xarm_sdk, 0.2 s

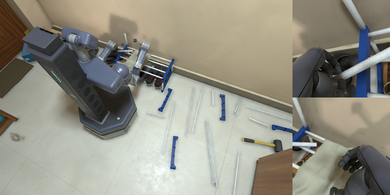R 561 -49 346, -26 41 -88, 97 12 -23, 46, tips 15 17 124, 21 77 125, 4 77 125, -12 78 122, -27 80 109. L 563 228 250, -1 0 -100, -84 -55 1, 2, tips 17 -35 106, 18 -60 108, 6 -45 63, -10 -43 55, -22 -42 51. Base. Camera -406 -697 1586, 40 26 -88, 46 -89 -5
right.set_servo_cartesian([560.6, -48.5, 346.5, -165.3, -25.1, 90.5])
right.set_gripper_position(403)
right.move_thumb(15.0, 16.5, 124.0)
right.move_index(21.0, 77.1, 125.3)
right.move_middle(4.1, 77.1, 124.9)
right.move_ring(-12.4, 78.3, 121.7)
right.move_little(-27.4, 79.7, 109.0)
left.set_servo_cartesian([563.1, 228.3, 249.8, 179.6, 0.2, -57.0])
left.set_gripper_position(18)
left.move_thumb(16.8, -35.4, 106.0)
left.move_index(18.5, -60.3, 107.7)
left.move_middle(6.4, -44.6, 62.7)
left.move_ring(-10.3, -43.3, 55.5)
left.move_little(-22.0, -41.9, 50.6)
base.move(0.0, 0.0, 0.0)

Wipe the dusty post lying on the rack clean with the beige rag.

right.set_servo_cartesian([578.4, -46.6, 344.2, -162.2, -27.0, 84.2])
right.set_gripper_position(399)
right.move_thumb(15.2, 16.5, 124.0)
right.move_index(20.9, 77.4, 125.2)
right.move_middle(4.1, 77.3, 124.9)
right.move_ring(-12.4, 78.1, 121.7)
right.move_little(-27.4, 80.4, 108.7)
left.set_servo_cartesian([566.5, 245.1, 248.1, 180.0, -0.1, -66.0])
left.set_gripper_position(1)
left.move_thumb(18.4, -53.1, 95.0)
left.move_index(22.1, -41.6, 95.9)
left.move_ring(-10.6, -43.6, 55.2)
left.move_little(-21.6, -41.8, 50.6)
base.move(0.1, 0.0, 0.0)
